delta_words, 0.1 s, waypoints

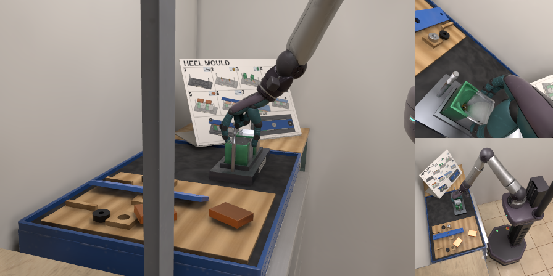R 98 272 1042, 0 100 2, -96 -1 30, 53, tips 15 12 124, 24 80 125, 7 81 126, -10 43 56, -22 42 51. Base. Camera 357, 1 25 97, 100 -3 0

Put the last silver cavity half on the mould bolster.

R right 0 tipnear 1 open 1t500499500i500501500m500502500r500499500l501500500 B500500500
